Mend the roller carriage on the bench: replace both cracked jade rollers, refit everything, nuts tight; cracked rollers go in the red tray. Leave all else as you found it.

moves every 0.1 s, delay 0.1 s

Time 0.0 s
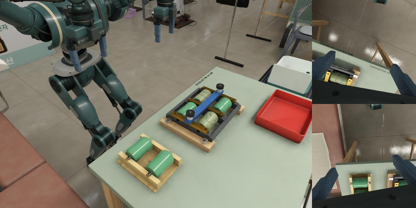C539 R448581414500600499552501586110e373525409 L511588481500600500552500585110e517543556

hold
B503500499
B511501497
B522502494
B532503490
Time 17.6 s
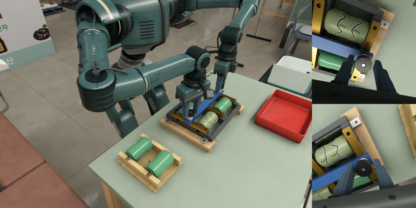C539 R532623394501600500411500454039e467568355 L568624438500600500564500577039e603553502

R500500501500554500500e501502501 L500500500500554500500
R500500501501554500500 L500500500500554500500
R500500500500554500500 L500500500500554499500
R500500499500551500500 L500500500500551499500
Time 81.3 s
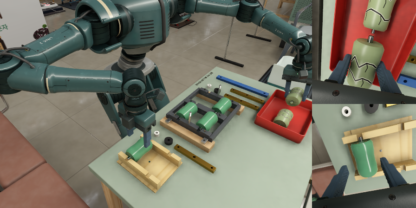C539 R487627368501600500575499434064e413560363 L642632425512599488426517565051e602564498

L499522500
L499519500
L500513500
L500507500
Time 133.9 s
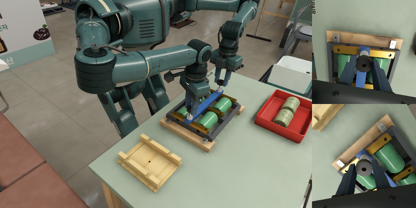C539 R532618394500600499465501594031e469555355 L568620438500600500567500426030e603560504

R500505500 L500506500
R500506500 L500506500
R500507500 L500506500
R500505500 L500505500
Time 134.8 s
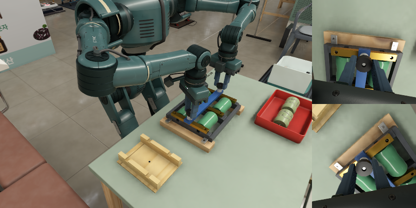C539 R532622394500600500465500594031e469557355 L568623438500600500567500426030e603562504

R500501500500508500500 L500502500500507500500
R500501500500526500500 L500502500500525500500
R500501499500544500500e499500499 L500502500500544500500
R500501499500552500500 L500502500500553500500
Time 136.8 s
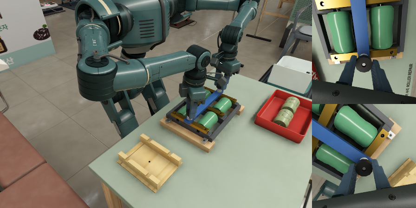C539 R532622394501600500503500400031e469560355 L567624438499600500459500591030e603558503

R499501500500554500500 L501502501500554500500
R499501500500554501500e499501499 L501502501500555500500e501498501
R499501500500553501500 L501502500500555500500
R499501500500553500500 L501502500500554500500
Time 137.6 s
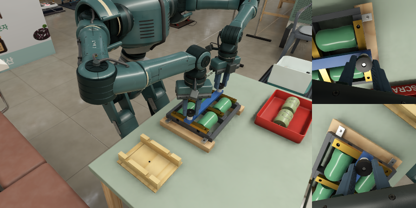C539 R532622394501600500400501505031e468563355 L567624438500600501594500534030e603556503

R499501500500550500500e500500500 L501502500500550500500
R500501500500531500500 L501502500500531500500
L500502500500511500500
hold
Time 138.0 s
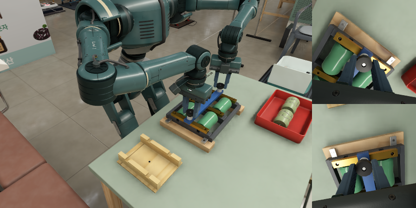C539 R532622394500600500425501566031e468563355 L568624438500600500594500467030e603557503

R500501500500500500500
hold
L500500500
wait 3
R500501500500498500510 L500501500500498500510
R500501500500493500508 L500502500500493500509
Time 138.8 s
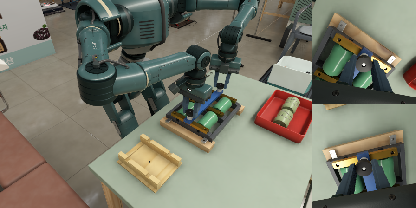C539 R532622394500600500426501568031e468563355 L568624438500600500594500466030e603557503

R500501500500474500500 L500502500500475500500
R500500500500455500500 L501500500500456500500
R500500500500447500500 L501500500500447500500
R500500500500446500500 L500500500500446500500
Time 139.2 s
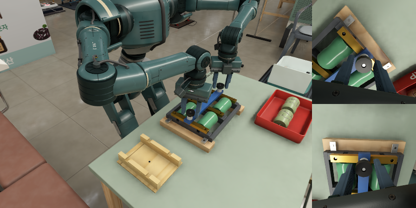C539 R531623394500600500406500535039e468563355 L568624438500600501600500503039e603557503

R500500500500446500500e501495500 L500500500500446500500
R500500500500446500500 L500500500500446500500e501499501
R500500500500445500500 L500500500500446500500
R500500500500445500500 L499500500500446500500
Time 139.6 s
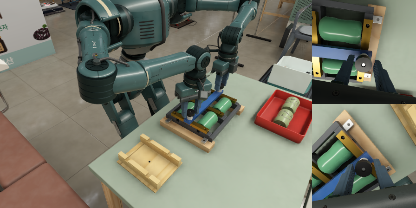C539 R531623394500600499411500455039e468562355 L568624438500600500565500576039e603558503

R500500500500446500500 L499501500500445500500
R500500500500446500500 L500500500500445500500
R500500500500446500500 L501500500499446500500
R500500500500446500500e501495500 L500500500499446500500e500500502
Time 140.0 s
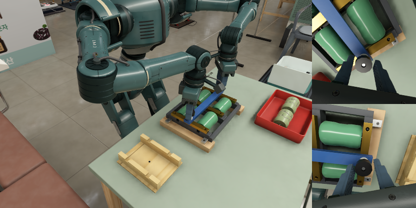C539 R531623394500600499474499403039e469562355 L568624438500600500488500599039e603560503

R500500500500446500500 L500500500500446500500
R500500500500446500500 L500500500500446500500
R500500499500445501500 L500500500500445500500
R500500500500445501500 L500500500500445500500e500499499
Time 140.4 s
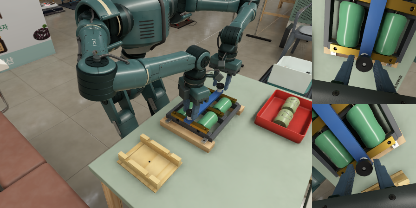C539 R531623394501600499553499415039e469560355 L568624438500600500419500558039e603560504

R500500500500446500500 L500500500500446500500
R500500500501446500500e500496500 L500500500500446500500
R500500500500446500500 L500500500500446500500
R500500500500446500500 L500500500500446500500
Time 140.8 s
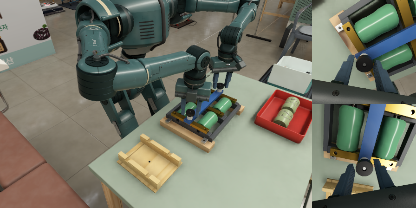C539 R531623394500600500599500483039e469559355 L568624438500600500402500479039e603560504

R500500500500446500500 L500500500500446500500
R500500500500446500500 L500500500500446500500
R500500500500445500500e501496500 L500500500500445500500
R500500500500445501500 L500501500500445500500
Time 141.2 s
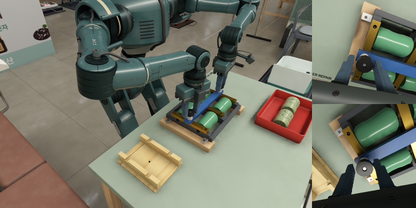C539 R531623394501600499579500561039e469559355 L568624438500600500450500414039e603562504

R500500500500446501500 L500501500500446500500
R500500500500446500500 L500500500500446500500
R500500500500446500500 L500500500500446500500e500500500
R500500500500449500500 L500500500500450500500
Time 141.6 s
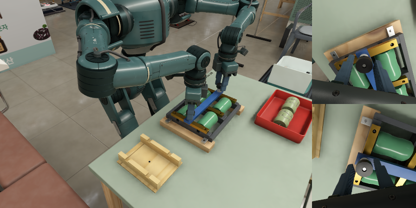C539 R532623394501600500508500600039e469558355 L568624438500600501531501405039e603564504

R500500500500469500500 L500500500500469500500
R500500500500490500500 L500500500500489500500
hold
hold
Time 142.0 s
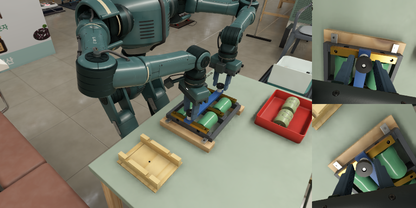C539 R532623394501600500460501592039e469558355 L568624438500600501572501430039e603564504

R500500500500502500486 L500500500500502500485
R500500500500507500500 L500500500500507500500
R500500500500526500500 L500500500500526500500
R500500500500545500500e500499499 L500500500500545500500
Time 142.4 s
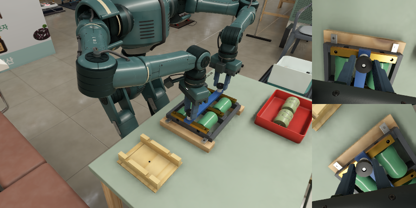C539 R532623394501600500464501593030e469558355 L568624438500600501568500427031e603564504

R500500500500552500500 L500500500500553500500
R500500499500554500495 L500500500500554500500
R500500499500555500500 L499500500500554500500
R500500499500555500500e500500500 L499500501500555500500e500495499
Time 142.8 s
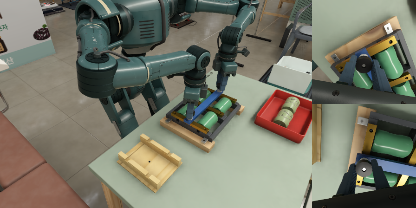C539 R532623394501600500537500593029e469558355 L568624438500600500500500400030e603563504

R500500499500554500500 L500500501500555500500
R500500499500554500500 L500500501500554500500
R500500499500555500500 L500500501500554500500
R500500499499555500500e500501500 L500500501500555500500
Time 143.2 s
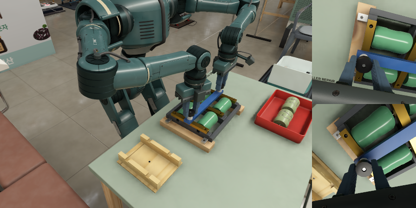C539 R532623394500600500594500535029e469559355 L568624437500600500426500432030e603562503

R499500499499554500500 L500500502500555500500
R499500499500554500500 L500500502500554500500
R499500499500555500500e499500500 L500500502500554500500e500496500
R499500499499555500500 L501500502500554500500
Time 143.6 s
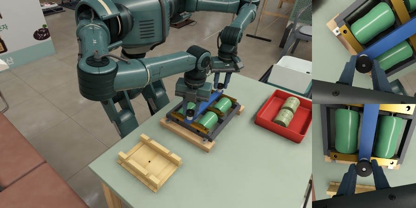C539 R532623394500600500589500454029e469560355 L568624437500600500400500509030e603561503

R499500499499554500500 L501500502500554499500
R499500499499554500500 L501500502500554499500
R499500499499555501500 L501500501501554499500
R498500499499555501500e500500500 L502500501500554499500e500496499
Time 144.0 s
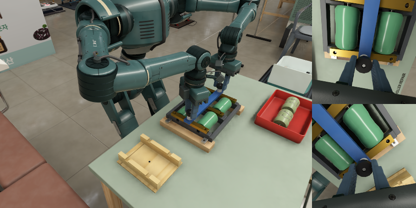C539 R532623394501600500526500403029e469561355 L567624437499600500440500580030e603560503

R498500499499554500500 L502500501500555499500
R499500500499554500500 L502500501500555499500
R499500500500554501500 L502500501500554499500
R499500500500554501500e500501500 L502500500500554499500e501496500
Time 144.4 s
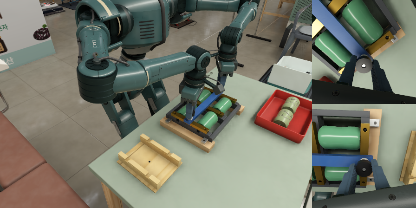C539 R532623394501600499446500416029e469562355 L567624438499600500519500598030e603559503

R499500500500555501500 L502500500500554499500
R499500500500555501500 L502500500500554500500
R499500500500554501500 L501500500500554500500
R499500500500554500500e500500500 L501500500499554500500e500496500
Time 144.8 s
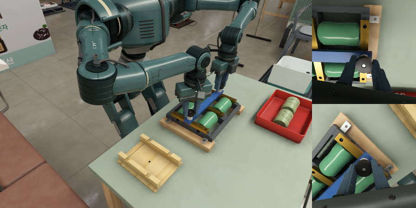C539 R532623394501600500401501484029e468563355 L567624438499600501585500552030e603558503

R499500500500554500500 L501500500499554500500
R500500500500551500500 L501500499499551500500
R500500500500532500500 L501500499500532500500
hold
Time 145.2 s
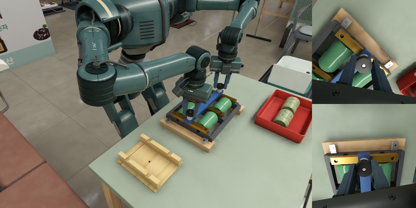C539 R532623394501600500420501560029e468564355 L568624438499600501597501474029e603557503

hold
hold
R500500500500498500510 L500500500500498500510
R500500500500493500500 L500500500500492500509
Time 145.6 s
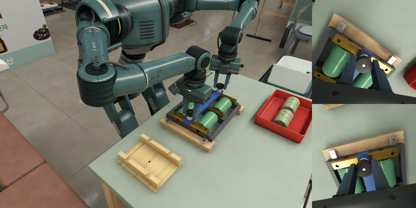C539 R532623394501600500426501567029e468564355 L568624438500600501594501465029e603557503

R500500500500474500500 L500500500500474500500
R500500500500455500500 L500500500500455500500
R500500500500448501500e502494500 L500500500500447500500
R500500500500446501500 L500500500500446500500
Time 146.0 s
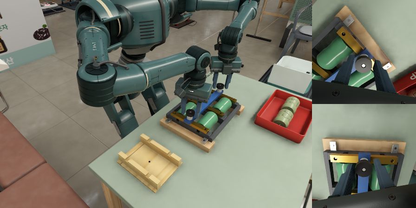C539 R532623394501600500406501534039e468564355 L568624438500600501600500503038e603558503

R500500500500445500500 L500500500500446500500e500500500
R500501500500446500500 L500500500500446500500
R500500500500446500500 L500500500500446500500
R500500500501446500500 L500501500500445500500
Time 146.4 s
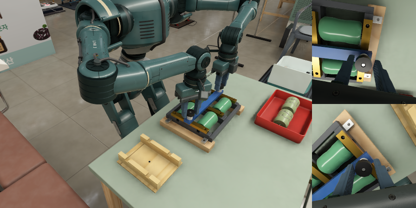C539 R532623394500600499411500454039e469562355 L568624438500600500566500576038e603558503

R500500500501446500500 L500500500499445500500e500501501
R500500500500446500500 L500500500499446500500
R500500500500445500500e501495500 L500500500500446500500
R500500500500445500500 L500500500500446500500
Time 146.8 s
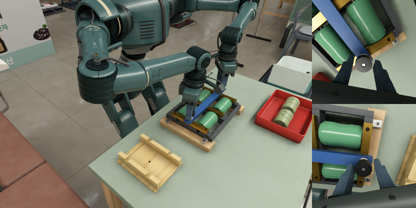C539 R532623394500600499474500403039e469562355 L568625438500600500488500599038e603559504

R500500500500446500500 L500500500500446500500
R500500500500446500500 L500500500500446500500e500501500
R500500500500446500500 L500500500500445500500
R500500500500446500500 L499500500500445500500
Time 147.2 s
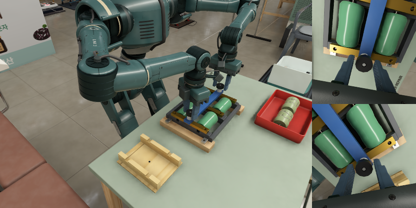C539 R532623394500600499554499416039e469560355 L568624438500600500419500558038e603560504

R500500500500445500500 L500500500500446500500
R500499500500445500500 L500500500500446500500e500499499
R500500500501446500500e500496500 L500500500500446500500
R500500500500446501500 L500500500500446500500
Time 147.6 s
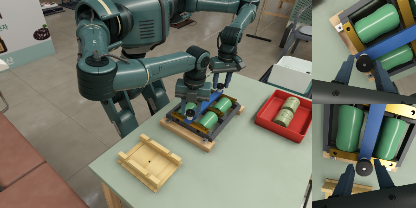C539 R532623394501600499599499484039e469560355 L568625438500600500402500478038e603561503

R500500500500446500500 L500500500500446500500
R500500500500446500500 L500500501500446500500
R500500499500446500500 L500500500500445500500
R500500500500445500500 L500500500500445500500
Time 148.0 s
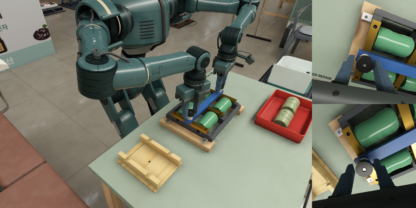C539 R532623394501600500579499562039e469559355 L568624438500600501450501414038e603562504

R500500500500446501500e501496499 L500500500500446500500
R500500500500446501500 L500500500500446500500
R500500500500446500500 L500500500500446500500
R500500500500449500500 L500500500500450500500
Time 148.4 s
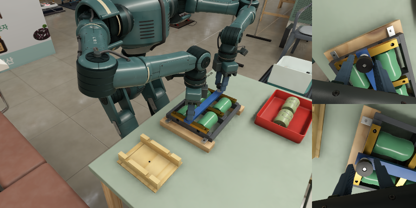C539 R532623394500600500507500600039e469558355 L568624438500600500531501405038e603564504

R500500500500468500500 L500500500500469500500
L500500500500489500500
hold
hold
